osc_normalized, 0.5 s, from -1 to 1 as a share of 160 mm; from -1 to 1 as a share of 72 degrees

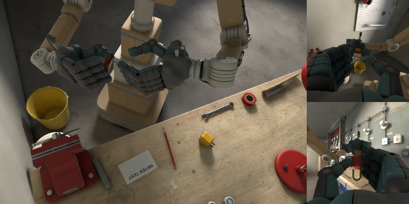R 514 43 1140, -3 91 40, 100 4 -1, 32, tips 0 -33 180, 43 25 183, 14 25 183, -14 25 183, -43 25 183. L 505 143 1187, 9 -96 -28, -97 -14 18, 49, tips 0 39 180, 43 -36 183, 14 -36 183, -14 -36 183, -43 -36 183. Camera 916 290 1707, -51 -7 -86, -34 93 13

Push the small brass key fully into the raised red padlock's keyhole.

[0.000, 0.000, 0.000, 0.000, 0.000, 0.000, 0.78, 0.000, 0.000, 0.000, 0.000, 0.000, 0.000, 0.000, 0.000, 0.000, 0.000, 0.000, 0.000, 0.000, 0.000, 0.000, 0.004, -0.016, -0.012, 0.024, -0.624, -0.187, 0.37, 0.000, 0.000, 0.000, 0.000, 0.000, 0.000, 0.000, 0.000, 0.000, 0.000, 0.000, 0.000, 0.000, 0.000, 0.000]
